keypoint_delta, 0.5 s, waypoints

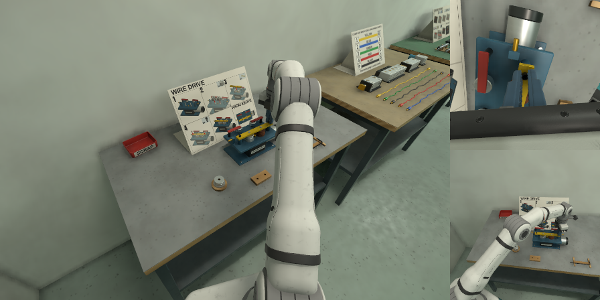R 197 554 780, 0 100 0, 78 0 -62, 8. Base. Camera 696, 0 69 73, 100 0 0

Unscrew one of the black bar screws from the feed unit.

R500501500492501513509501487
